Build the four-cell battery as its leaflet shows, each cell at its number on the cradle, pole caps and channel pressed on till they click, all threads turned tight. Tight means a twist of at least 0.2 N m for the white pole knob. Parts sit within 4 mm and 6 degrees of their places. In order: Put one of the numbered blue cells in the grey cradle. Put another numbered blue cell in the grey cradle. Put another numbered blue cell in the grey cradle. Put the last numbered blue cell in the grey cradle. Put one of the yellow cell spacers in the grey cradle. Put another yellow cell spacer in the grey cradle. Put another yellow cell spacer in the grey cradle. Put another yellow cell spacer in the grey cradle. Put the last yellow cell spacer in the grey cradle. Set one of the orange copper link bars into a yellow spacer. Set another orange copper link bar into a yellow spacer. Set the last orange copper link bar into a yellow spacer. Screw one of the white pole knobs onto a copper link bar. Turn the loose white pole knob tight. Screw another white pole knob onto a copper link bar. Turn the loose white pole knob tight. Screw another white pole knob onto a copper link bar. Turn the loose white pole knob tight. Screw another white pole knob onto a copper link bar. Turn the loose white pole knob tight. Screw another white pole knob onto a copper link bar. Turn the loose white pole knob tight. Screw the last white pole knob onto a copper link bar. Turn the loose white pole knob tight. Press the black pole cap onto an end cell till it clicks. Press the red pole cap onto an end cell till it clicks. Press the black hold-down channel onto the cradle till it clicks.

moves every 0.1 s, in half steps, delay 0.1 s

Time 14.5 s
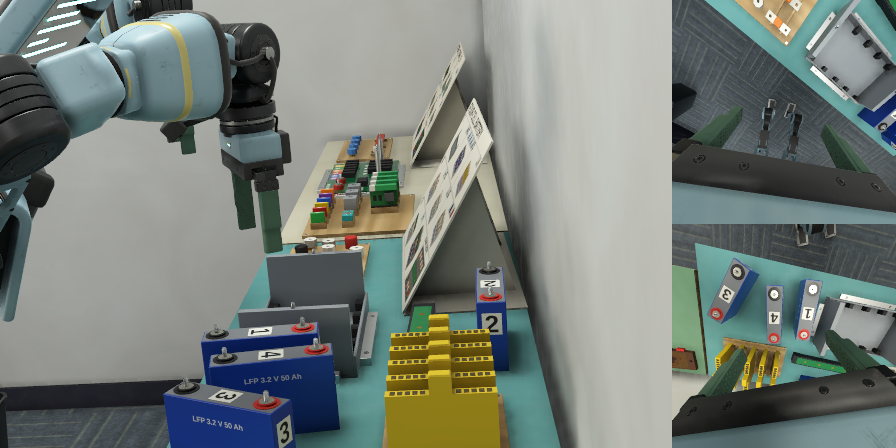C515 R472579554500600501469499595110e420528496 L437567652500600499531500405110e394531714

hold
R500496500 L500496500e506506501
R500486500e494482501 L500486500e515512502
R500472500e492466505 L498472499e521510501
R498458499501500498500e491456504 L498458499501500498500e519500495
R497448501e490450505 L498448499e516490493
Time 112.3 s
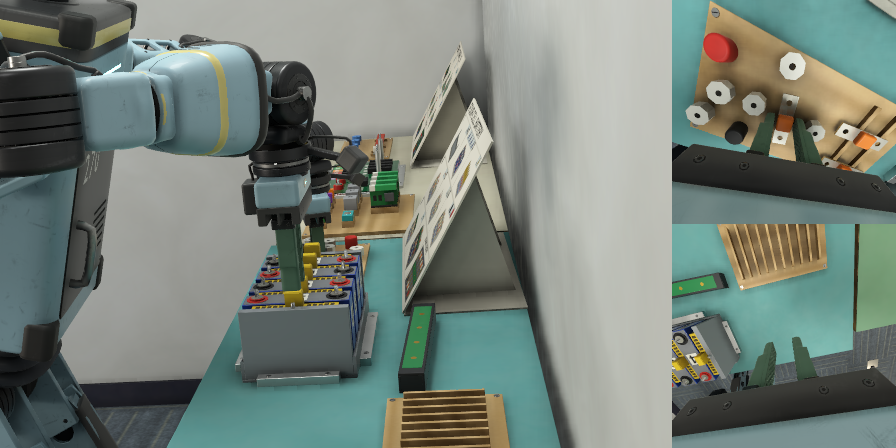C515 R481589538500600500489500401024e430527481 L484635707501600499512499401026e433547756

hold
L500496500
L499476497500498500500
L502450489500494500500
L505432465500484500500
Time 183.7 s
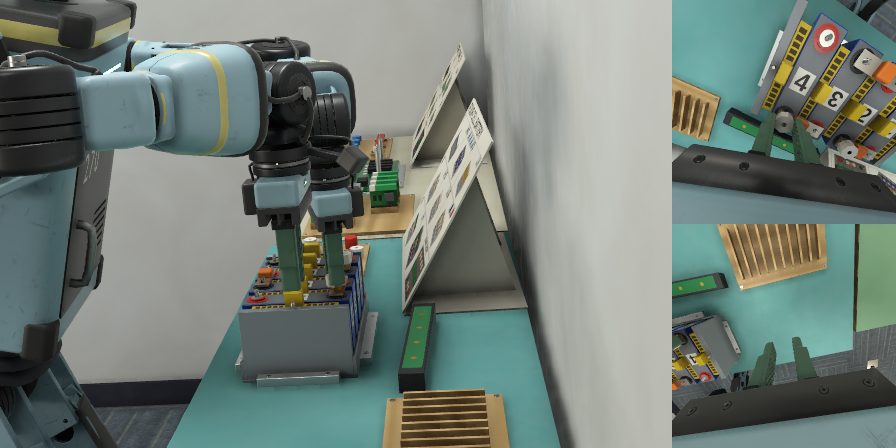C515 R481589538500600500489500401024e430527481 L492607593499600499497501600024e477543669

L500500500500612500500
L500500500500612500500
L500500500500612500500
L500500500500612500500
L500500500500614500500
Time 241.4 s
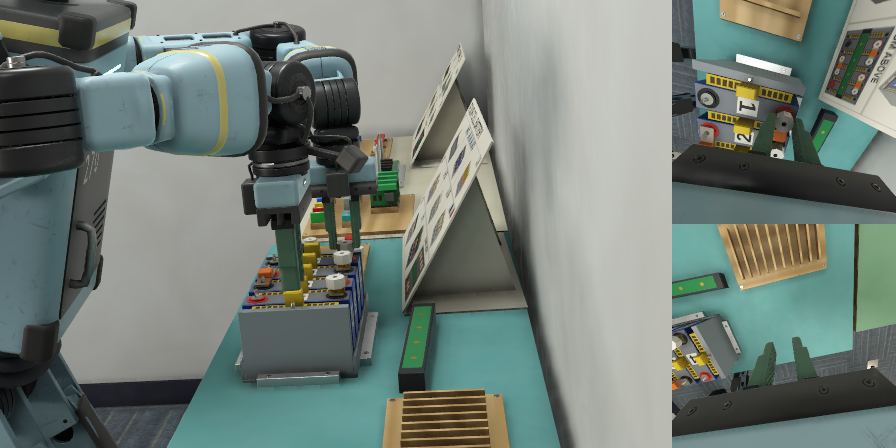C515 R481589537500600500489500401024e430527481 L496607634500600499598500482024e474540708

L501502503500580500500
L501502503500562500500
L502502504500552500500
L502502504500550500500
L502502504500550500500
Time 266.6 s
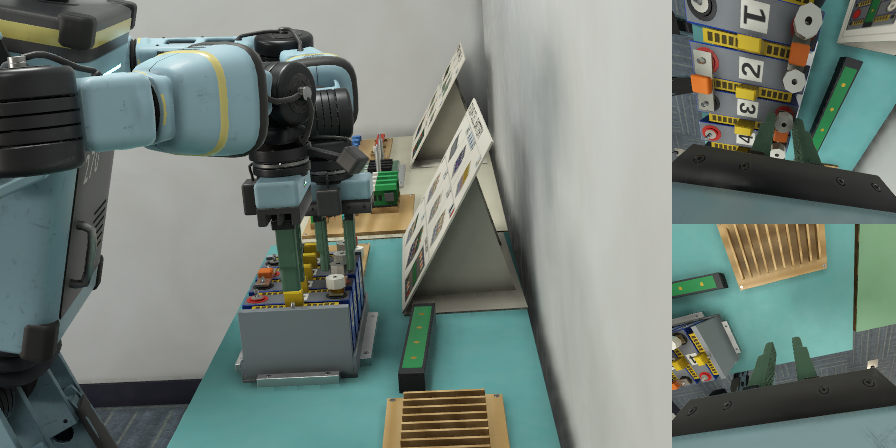C515 R481589537500600500489500401024e430527481 L493607606500600499597500477025e478541682

L502500501501614498500
L502500501500612500500
L502500501500612500500
L502500501501612498500
L502500501501614498500
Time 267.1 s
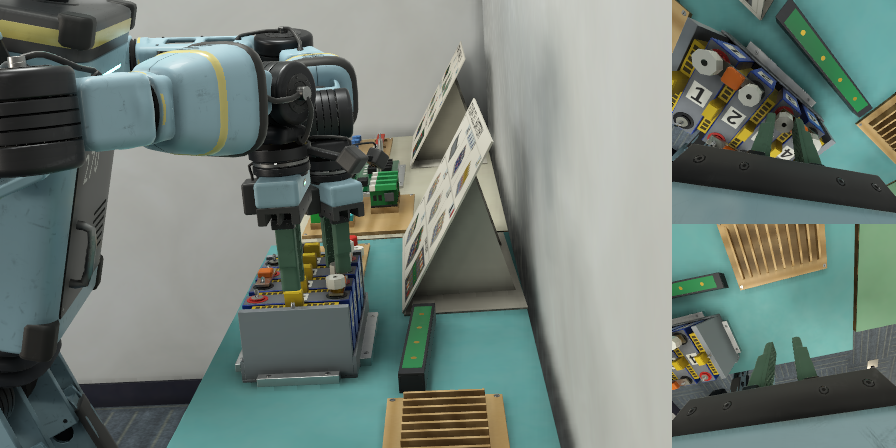C515 R481589538500600500489500401024e430527481 L493607606500600499529499404025e478541682

L502500501500614500500
L502500501500612500500
L502500501501612498500
L502500501501608498500
L500500500500572500500
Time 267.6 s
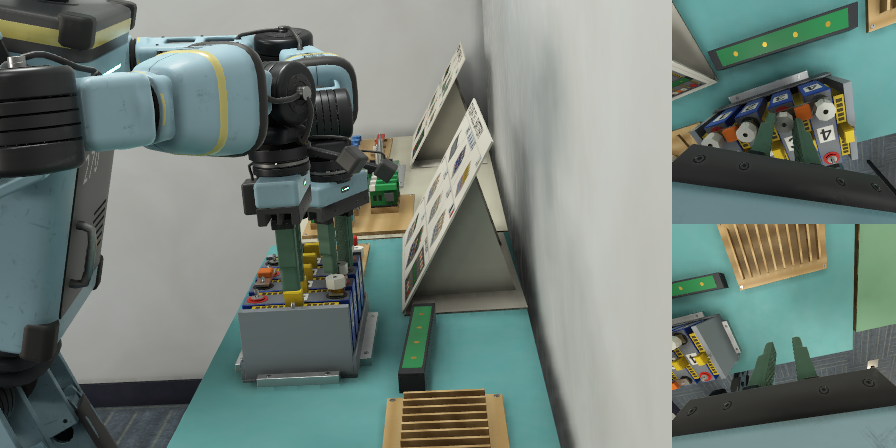C515 R481589538500600500489500401024e430527481 L493607606500600499431499427025e478540682

L500500500500536500510
L500500500501518498508
L500500500500506500500
L500500500500462500500
L500500500500414500500
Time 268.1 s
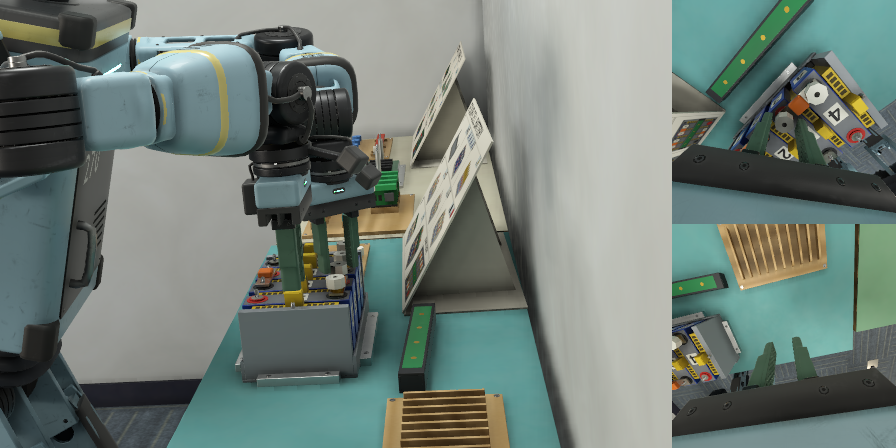C515 R481589538500600500489500401024e430527481 L493607606500600499410500457033e478540682

L500500500500392500500e501496498
L500500500500388500500
L500500500500388500500
L498500499500388500500
L500500500500386500500
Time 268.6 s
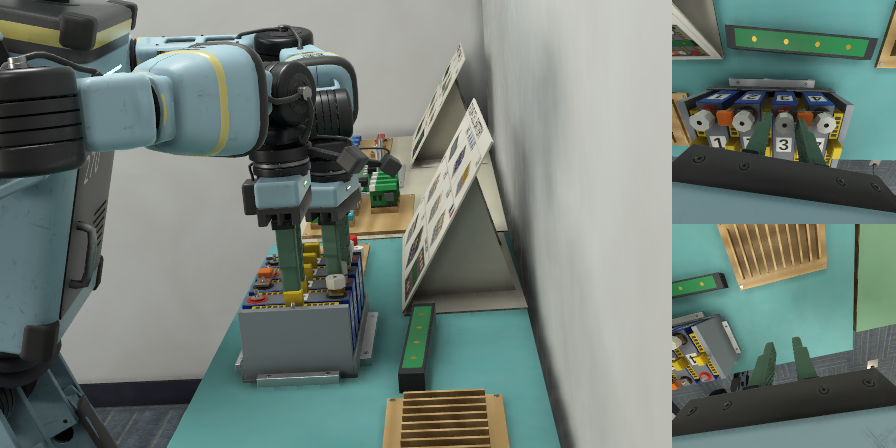C515 R481589538500600500489500401024e430527481 L493607607500600500480500402033e478540682

L500500500498386499500
L500500500498388499500
L500500500499388502500
L500500500499388502500e500498500
L500502500500386500500
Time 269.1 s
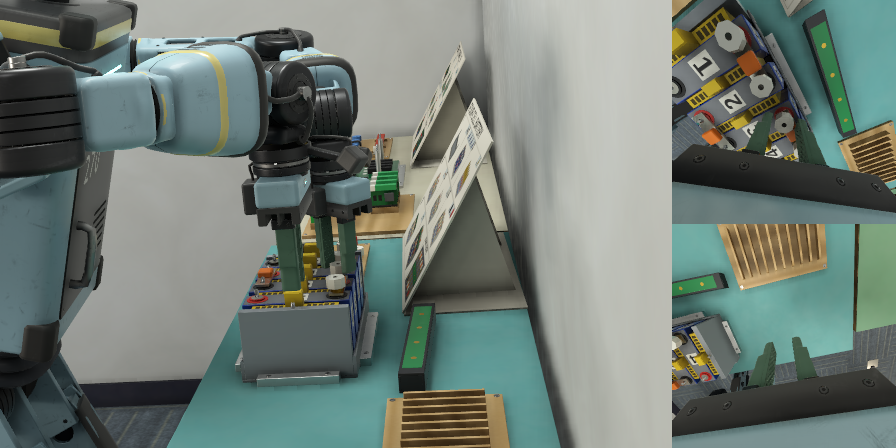C515 R481589538500600500489500401024e430527481 L493607606500600499574500433033e478541682

L500500500500386500500
L500500500500388500500
L500500500500388500500
L500500500500388500500
L500500500500386500500
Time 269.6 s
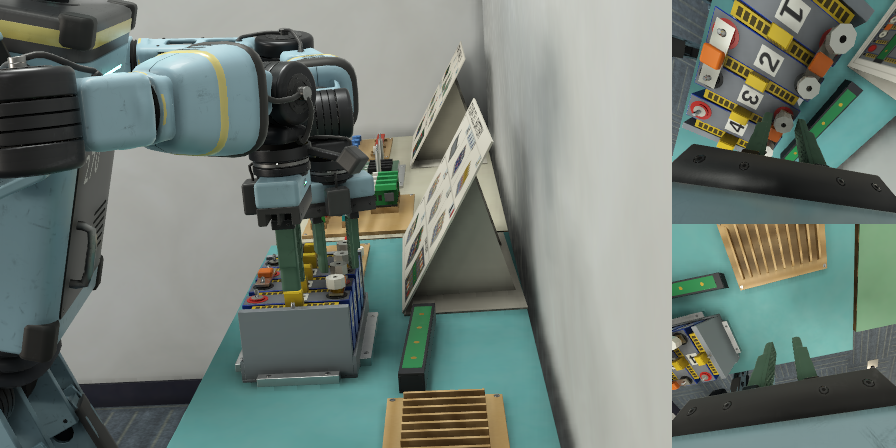C515 R481589538500600500489500401024e430527481 L493607606500600499595501531033e478542682

L500500500500386500500
L500500500500386500500
L500500500500386500500
L500500500500388500500e500498500
L500500500500388500500
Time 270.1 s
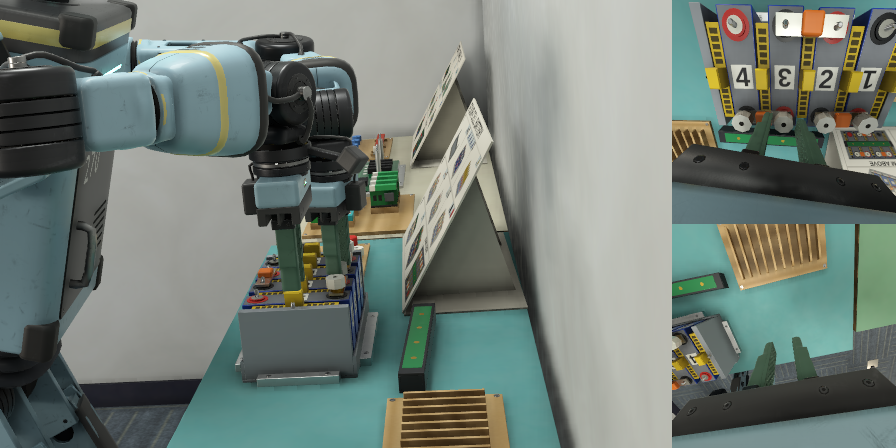C515 R481589538500600500489500401024e430527481 L493607606500600499520501598033e478543682

L500500500500388500500
L500500500500386500500
L500500500500386500500
L500500500500392500487
L500500500500428500500
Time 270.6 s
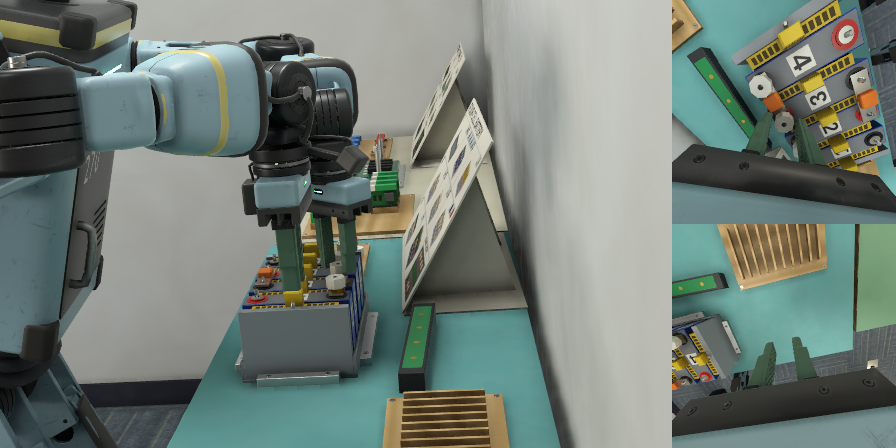C515 R481589538500600500489500401024e430527481 L493607606500600499425501567033e478544682

L500500500500464500500
hold
hold
L500500500500500500494
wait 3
L500500500500546500500
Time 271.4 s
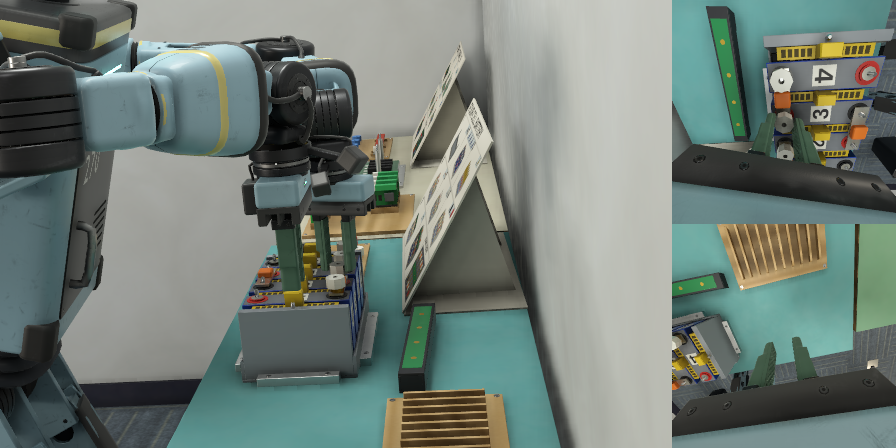C515 R481589538500600500489500401024e430527481 L493607606500600499407500537025e478544682

L500500500500594500500
L500500500500612500500
L500500500500612500500
L500500500500612500500
L500500500500614500500
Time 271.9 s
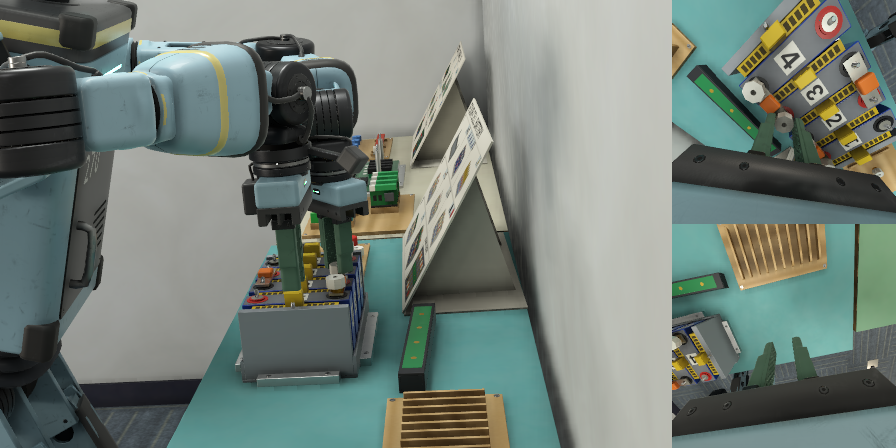C515 R481589538500600500489500401024e430527481 L493607606500600499457501590025e478544682

L500500500500612500500e501488498
L499500502500612500500
L499500502500612500500
L499500502501614498500
L499500502501612498500
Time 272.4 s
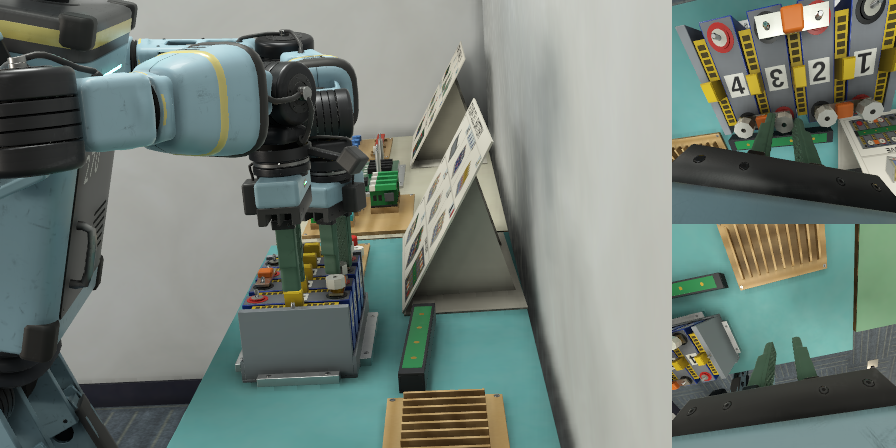C515 R481589537500600500489500401024e430527481 L493607606500600499557501582025e478542682

L499500502500614500500
L499500502502614501500
L499500502503614499500
L501500503501614498500
L501500503500612500500
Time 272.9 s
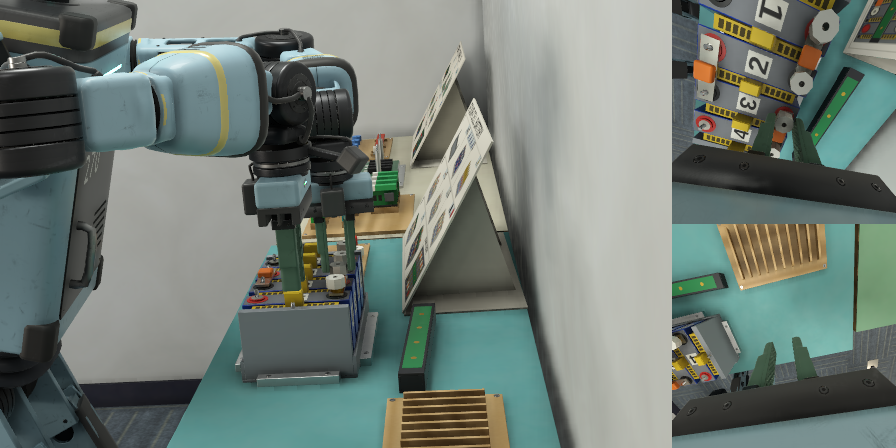C515 R481589537500600500489500401024e430527481 L493607606500600499600500491025e478541682

L502500501500612500500
L502500501500612500500
L502500501500614500500
L502500501501612498500
L502500501501612498500
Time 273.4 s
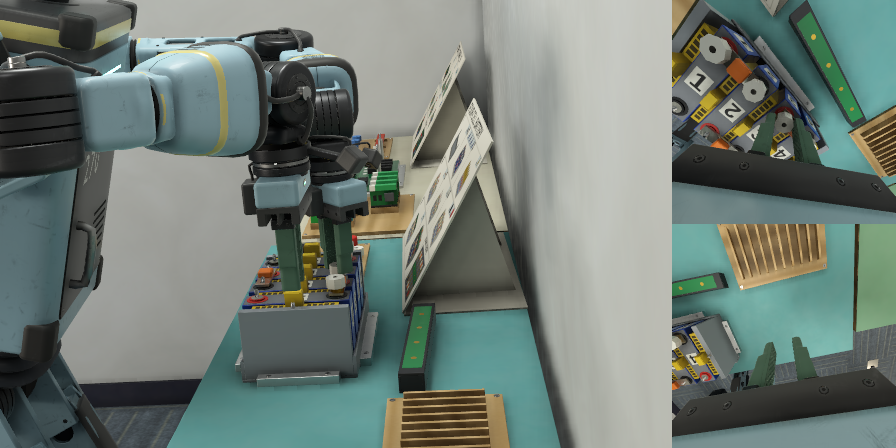C515 R481589538500600500489500401024e430527481 L493607606500600499543499410025e478541682

L502500501500612500500
L502500501500614500500
L502500501500614500500
L502500501500614500500
L502500501501606498500e501490498
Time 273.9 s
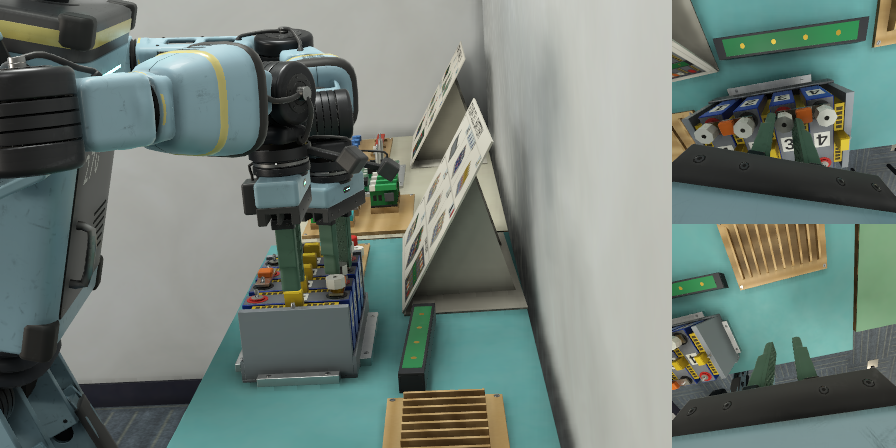C515 R481589538500600500489500401024e430527481 L493607606500600499443499418025e478541682

L500500500501572498500
L500500500500536500510
L500500500500518500508
L500500500500506500500
L500500500501462498500
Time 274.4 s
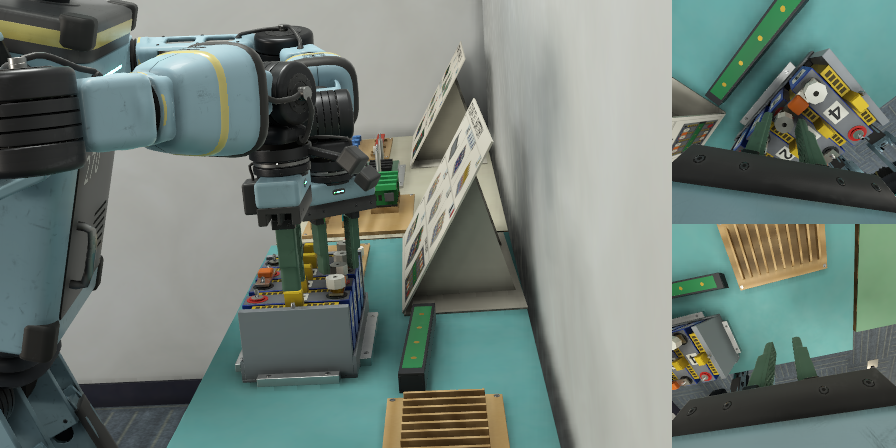C515 R481589538500600500489500401024e430527481 L493607606499600499407499462033e478540682

L500500500500416500500
L500500500500394500500
L500500500500390500500
L500500500500390500500
L500500500500388500500
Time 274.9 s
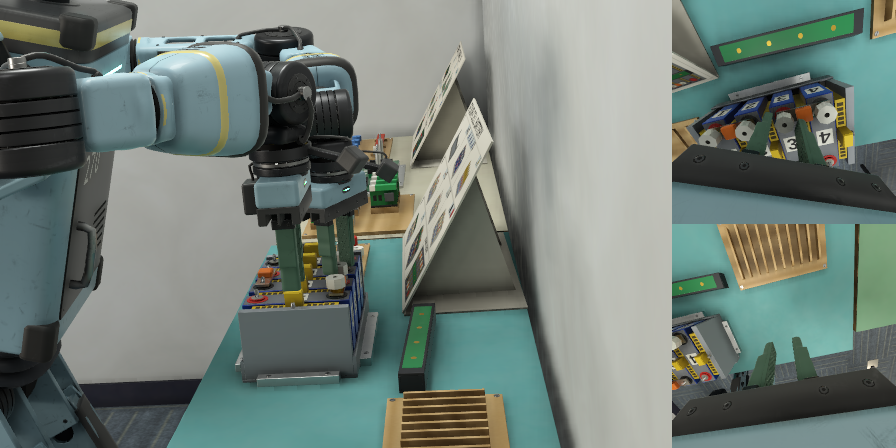C515 R481589538500600500489500401024e430527481 L493607606500600499453499412033e478540682

L500500500500388500500
L500500500500388500500
L500500500498388499500e499496502
L500500500498388499500
L500500500500390500500
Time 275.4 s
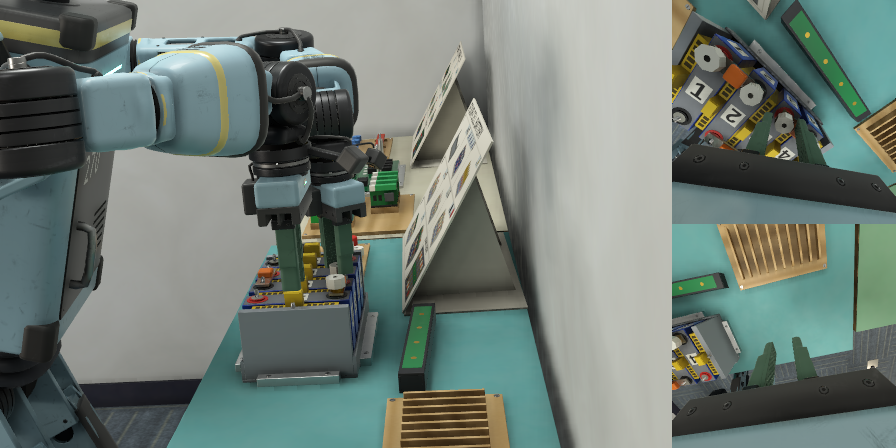C515 R481589538500600500489500401024e430527481 L493607607500600499553500415033e478541682

L500502500499388502500
L500500500500388500500
L500500500500388500500
L500500500500390500500
L500500500500388500500
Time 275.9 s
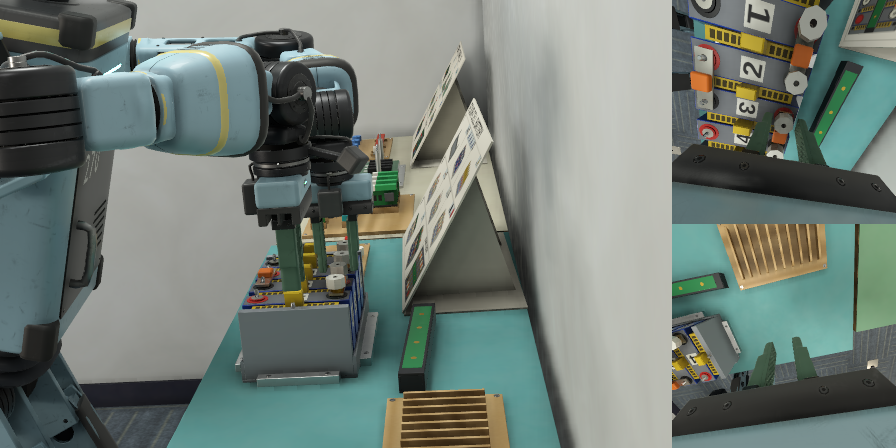C515 R481589538500600500489500401024e430527481 L493607606500600499600500501033e478541682

L500500500500388500500
L500500500500390500500
L500500500500390500500e500496500
L500500500500388500500
L500498500500388500500
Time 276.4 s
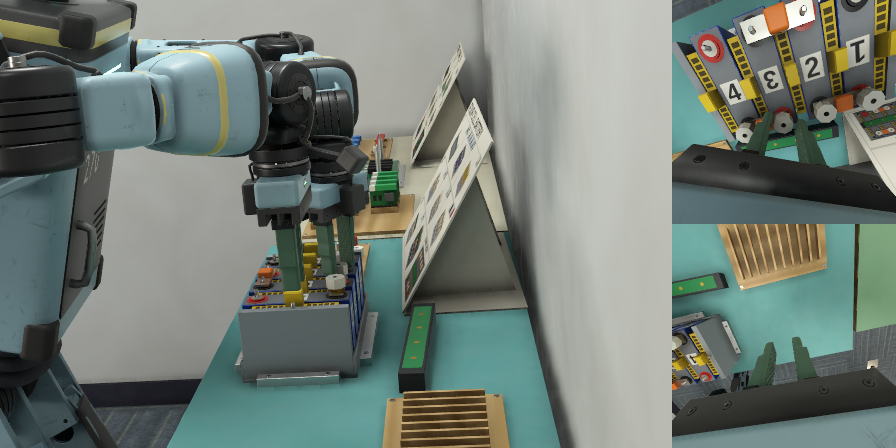C515 R481589538500600500489500401024e430527481 L493607607500600499550501586033e478542682

L500500500500388500500
L500500500500388500500
L500500500500396500481
L500500500500428500500
L500500500500466500500
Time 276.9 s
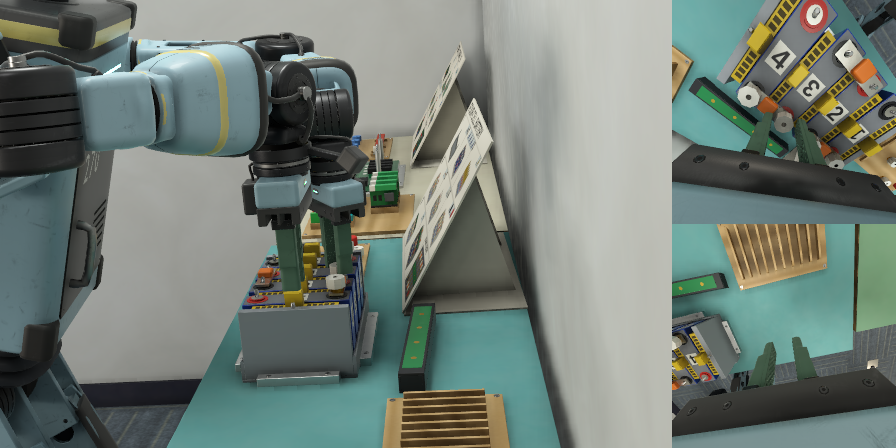C515 R481589538500600500489500401024e430527481 L493607606500600499453501588027e478543682

L500500500500488500500
hold
hold
hold
hold
L500500500500542500500
